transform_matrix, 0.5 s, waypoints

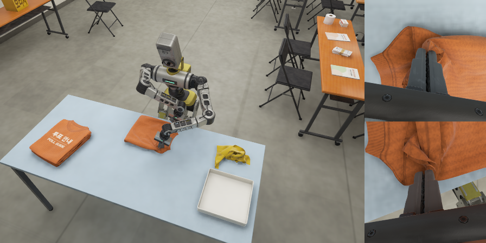R 276 94 51, 2 -29 -96, 4 -95 29, 2. L 509 93 52, 2 -29 -96, 4 -95 29, 2. Base. Camera 1456 628 1430, -64 -25 -72, -37 93 1
right matrix: 0.999 0.044 0.018 0.276 0.047 -0.955 -0.294 0.094 0.004 0.294 -0.956 0.051; gripper: 0.002
left matrix: 0.999 0.043 0.021 0.509 0.047 -0.955 -0.293 0.093 0.007 0.294 -0.956 0.052; gripper: 0.002
base: 0.000 0.000 0.000

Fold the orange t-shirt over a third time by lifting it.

right matrix: 0.999 0.045 0.015 0.275 0.048 -0.950 -0.307 0.097 0.001 0.308 -0.952 0.041; gripper: 0.000
left matrix: 0.999 0.044 0.017 0.509 0.047 -0.952 -0.304 0.096 0.003 0.304 -0.953 0.043; gripper: 0.000
